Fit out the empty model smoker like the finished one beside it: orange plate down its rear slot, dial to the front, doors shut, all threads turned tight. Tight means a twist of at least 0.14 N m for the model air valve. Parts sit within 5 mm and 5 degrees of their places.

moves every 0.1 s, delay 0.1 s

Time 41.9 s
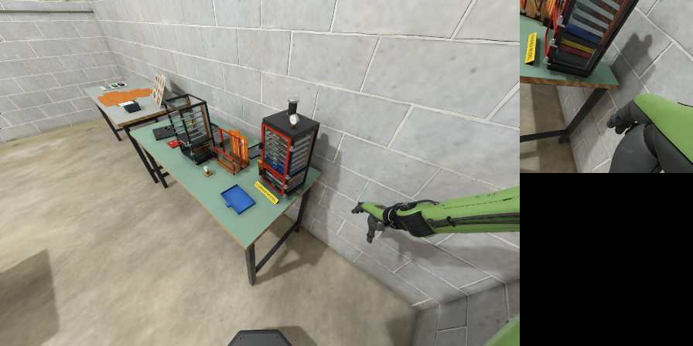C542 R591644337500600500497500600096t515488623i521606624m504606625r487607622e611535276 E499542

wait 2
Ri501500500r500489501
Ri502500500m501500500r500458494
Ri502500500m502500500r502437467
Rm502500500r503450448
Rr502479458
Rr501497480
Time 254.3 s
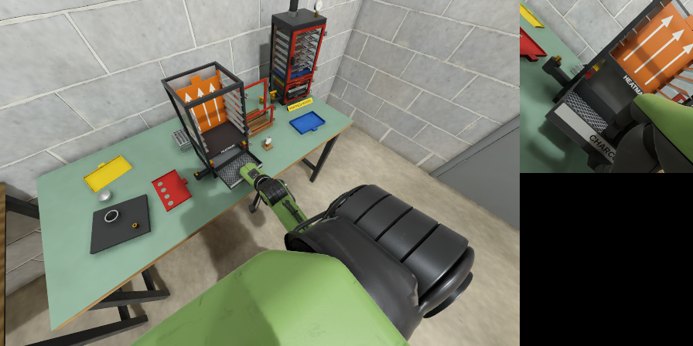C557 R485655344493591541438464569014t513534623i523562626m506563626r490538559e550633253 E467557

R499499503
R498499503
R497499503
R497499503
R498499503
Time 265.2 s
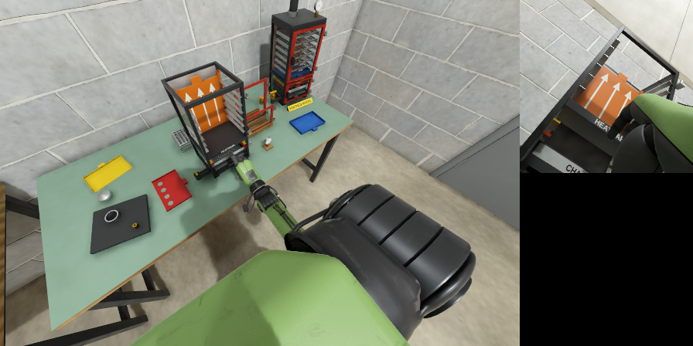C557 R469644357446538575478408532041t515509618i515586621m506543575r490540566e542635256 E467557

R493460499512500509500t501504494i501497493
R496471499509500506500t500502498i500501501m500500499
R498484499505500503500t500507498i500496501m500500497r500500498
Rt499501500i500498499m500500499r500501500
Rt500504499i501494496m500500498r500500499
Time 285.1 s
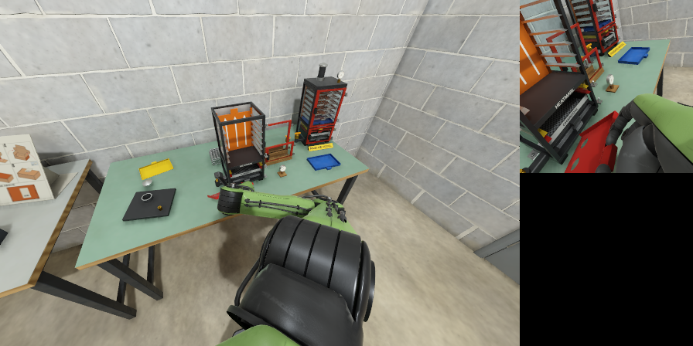C542 R474636371453572551582514555014t518526607i519566609m506545563r490538558e546611323 E438543

R534514537506510495500
R532510534506509495500
R526506527505507496500
R519503518504505498500
R511501509502503499500
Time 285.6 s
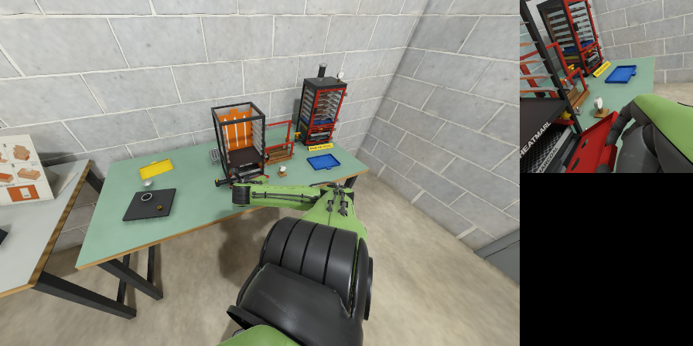C542 R490642388467570564590503543014t518526607i519566609m506545563r490538558e552601328 E438543

R505500504
R501499501
hold
hold
hold
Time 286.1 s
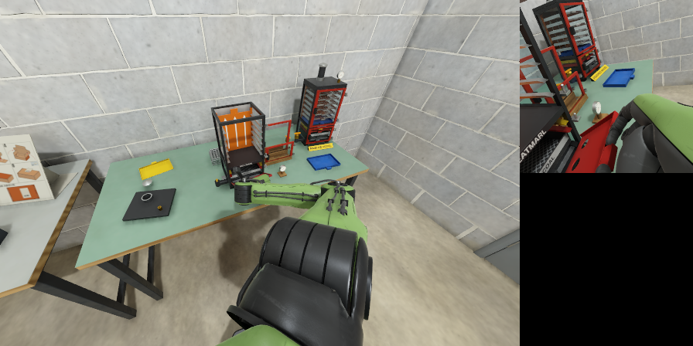C542 R492642390469569565591502541014t518526607i519566609m506545563r490538558e552600329 E438543

hold
R500498499
R500498499501500500500
hold
R500499500500500500500
hold
R500501500
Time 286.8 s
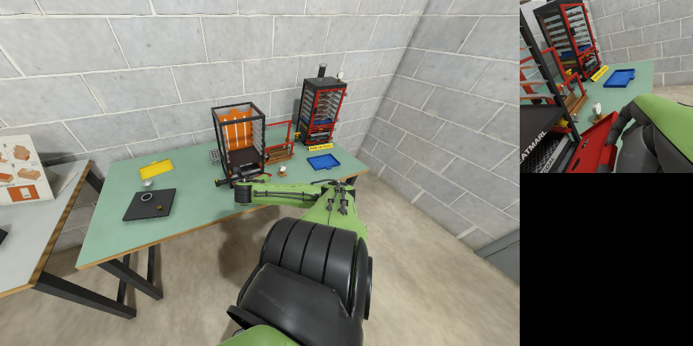C542 R492642390469569565591502541014t518526607i519566609m506545563r490538558e552600329 E438543

R501508502498500498500
R502515504495501496500
R501520505493501496500
R500521504493501496500
R499522503492501496500
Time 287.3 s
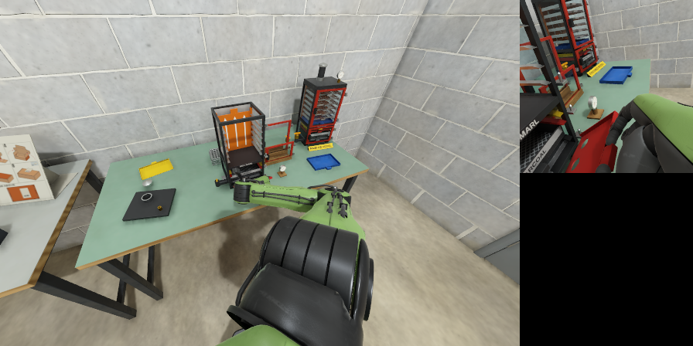C542 R492648392473575560592500540014t518526607i519566609m506545563r490538558e550604327 E438543

R498522501492500496500
R497521500492499496500
R497521498492499496500
R499521493493500497500
R503522489493500497500
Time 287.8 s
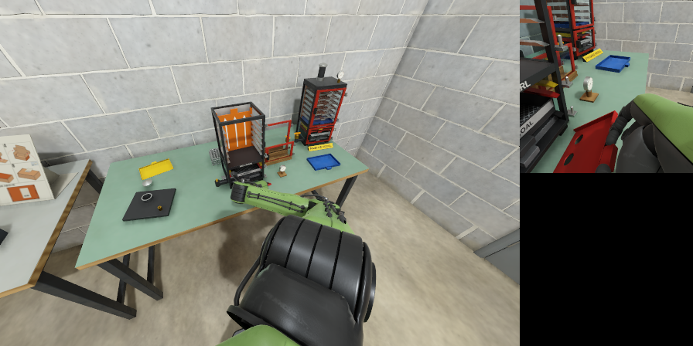C542 R491660391479585549592500540014t518526607i519566609m506545563r490538558e543612324 E438543

R506525487493500496500
R506527487492500496500
R504524490492500496500
R502521493493500497500
R501517496494500497500
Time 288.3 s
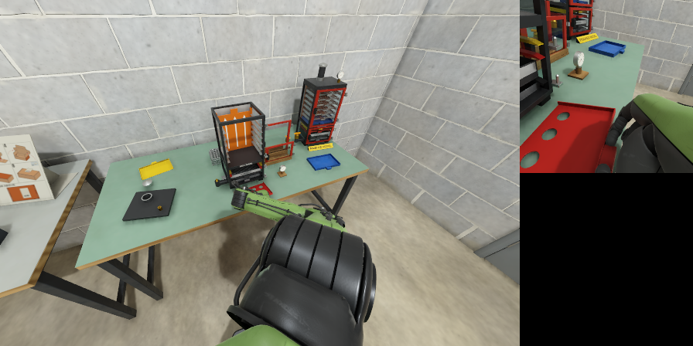C542 R494673385484591537592499540014t518526607i519566609m506545563r490538558e541618319 E438543

R501513497495500498500
R501507498
hold
hold
hold
R500501501t500513495i501487494
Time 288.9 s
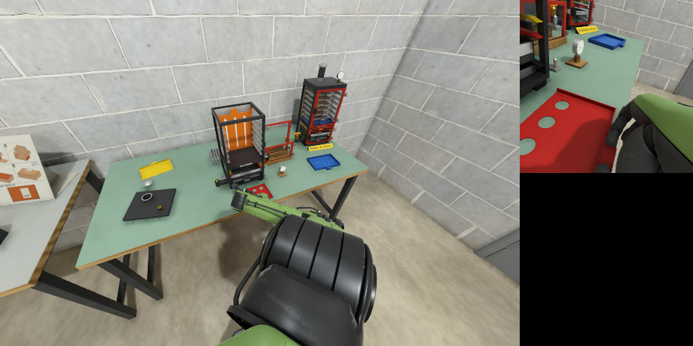C542 R494677384486594532592499540014t519526607i519566609m506545563r490538558e538620318 E438543

Rt500504498i500495498
Rt500499500i500501500
Rt500497500i500502500
Rt500496501i500504500
Rt499495501i500505500
Rt497491502i499511500m500499505r500501504
Rt496490501i498509499m500500506
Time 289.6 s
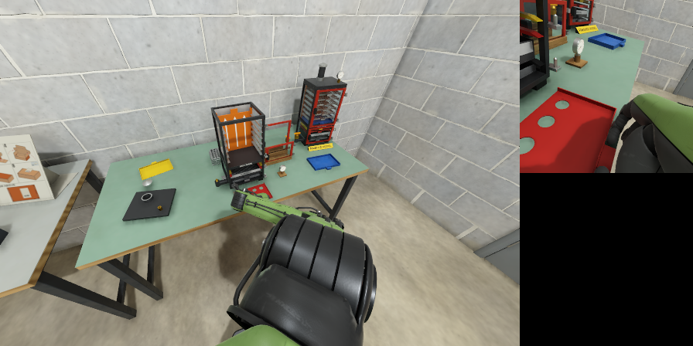C542 R494677384486594532592499540021t518522607i519571608m506545563r490538559e538620318 E438543

Rt498494499i498505499m500500506r500501504
Rt500499499i498501499m500500506r500502504
Rm500499505
hold
Rr500500501
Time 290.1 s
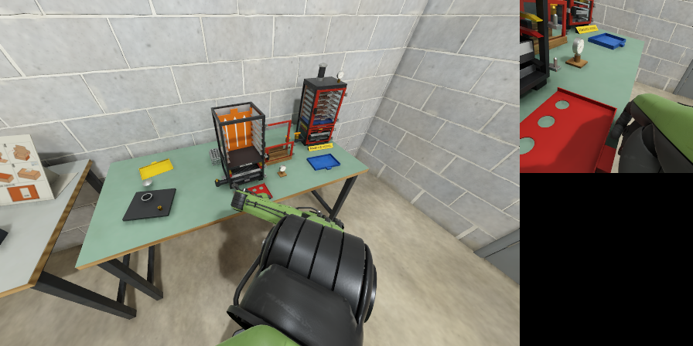C542 R494677384486594532592499540031t516515607i516578607m506543574r490540565e538620318 E438543

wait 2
R500493500501500499500
R500485500501500498500
R500477500502500497500
R499475499503500497500
R499477499
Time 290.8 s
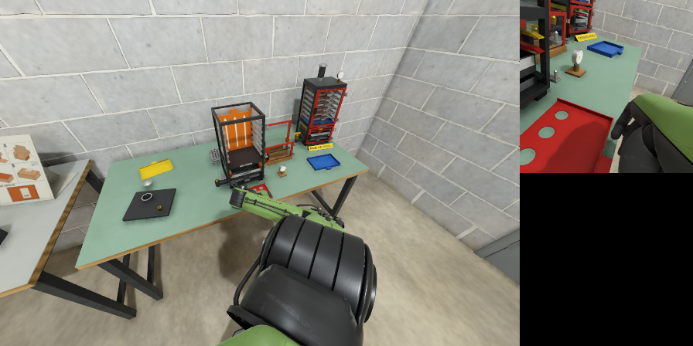C542 R494671384489593534591496540031t516515607i516578607m506543574r490540566e539619319 E438543

R500483499502501498500
R500491499
hold
hold
R500500500
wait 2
R500500501
hold
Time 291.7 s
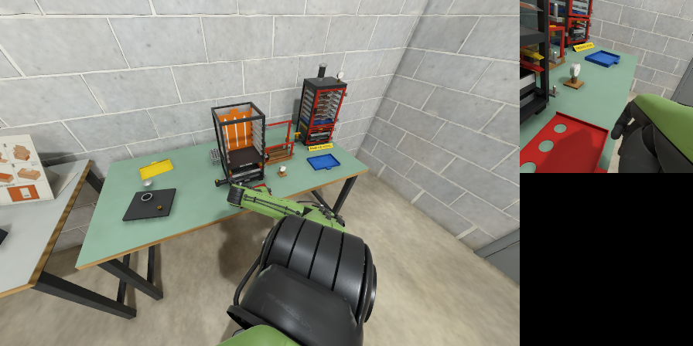C542 R494665384491593536592493539031t516515607i516578607m506543574r490540566e540617321 E438543

hold
hold
E504508
E515531
E528561
E538582
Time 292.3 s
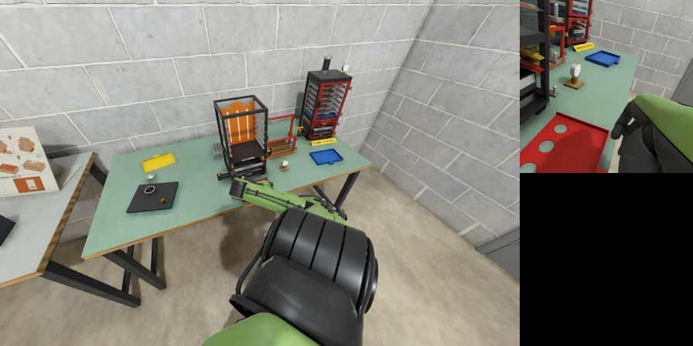C546 R499664385492593537593493537031t516515607i516578607m506543574r490540566e542615320 E440546

E538582
E527559
hold
hold
hold
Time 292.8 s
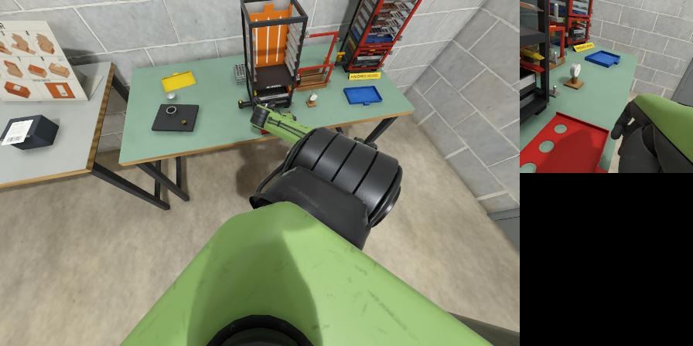C564 R522658388498593537597493522031t516515607i516578607m506543574r490540566e555609317 E448565

hold
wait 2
R499506493497498499500t500503499i500497500
R498512485493495498500t500505499i500495500
R497518477490492497500i501495500
R497521471487491496500t501504500i501495500
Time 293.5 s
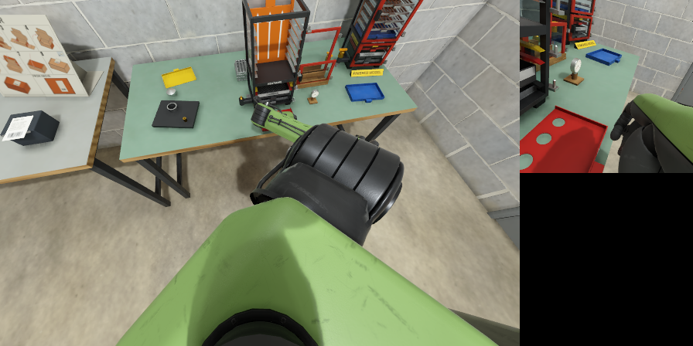C565 R523660385498594533597493525027t516518606i516576607m506543574r490540566e556610316 E448565

R498523467486490495500t500501500i500498500
R498523465485489496500t501506499i501494498m500500498r500501498
R498522465485489496500t500499500i500499500m500500501r500500501
R498521464485489496500t500503499i501495498m500500499r500500499
R497520463485489497500t500499500i499502501m500500501r500500501
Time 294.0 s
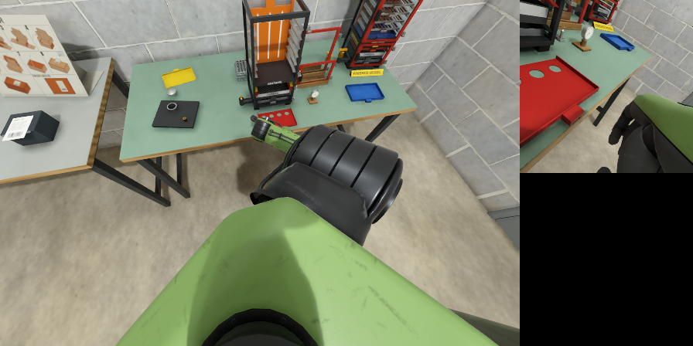C565 R522671368502600510590494544018t517523606i517569606m506543573r490540565e557615307 E448565

R498519463485489497500
R499518462485489497500t500499501
R500517462485489497500
R499515463485489498500
R499513465486490498500
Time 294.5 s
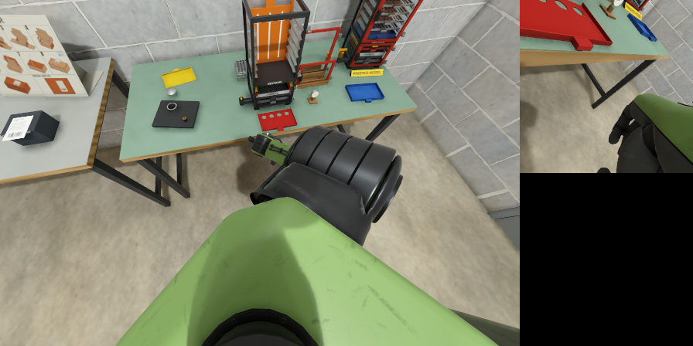C565 R522681348508598484579503561019t517523606i517571607m506543574r490540566e558619297 E448565

R499509471489492499500
R500506479492494499500
R500504489
R500502496498499500500
hold
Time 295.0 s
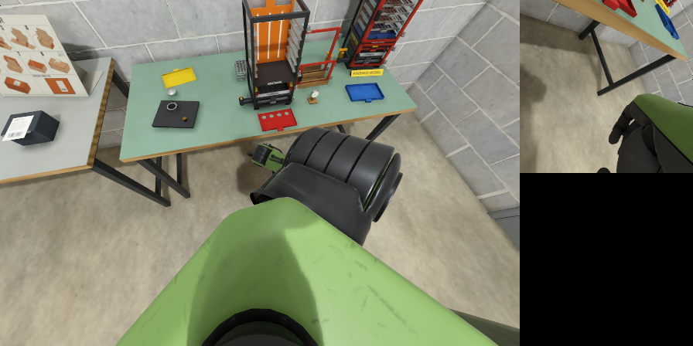C565 R522685335513594469571513569019t516523606i517571607m506543574r490540566e558621290 E448565

hold
hold
R500496500e500496500
R500490500e500490500
R500483500e500483500
R500477500e501479500
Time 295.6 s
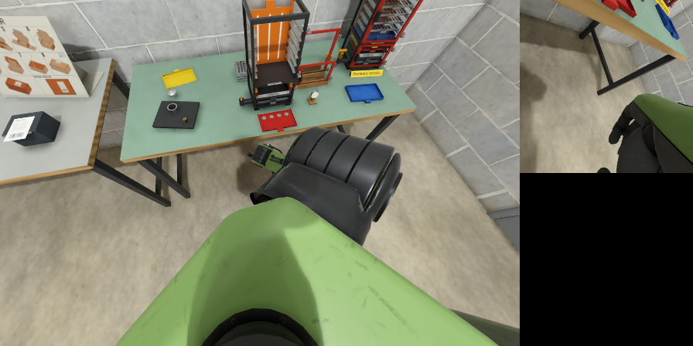C565 R522685334513594468571513569019t516523606i517571607m506543574r490540566e558621290 E448565

R500471500e501476501
R500470500e502475501
R501473500e501476501
R501475501e501476501
R501477501e500476500
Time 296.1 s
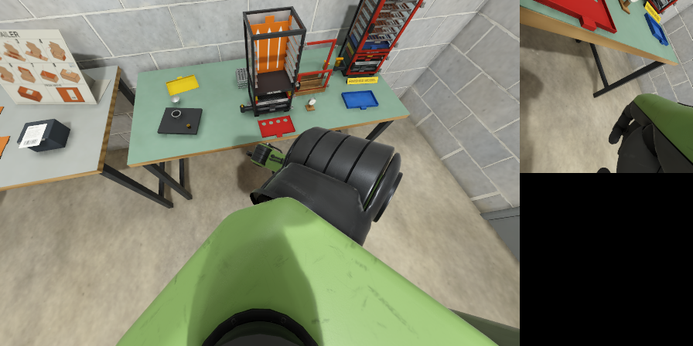C565 R522683334513594469571513569019t516523606i517571607m506543574r490540566e558621290 E448565

R500477500e500477500
R500476500e500477500
R500475500e500476500
R500475500e500476500
R500478500e500477500
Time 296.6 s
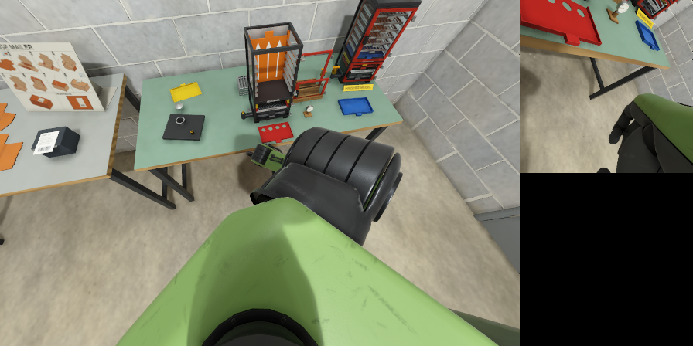C565 R522684334513594469571513569019t516523606i517571607m506543574r490540566e558621290 E448565

R500484500e499479499
R500491500
R500497500
R500500500
hold
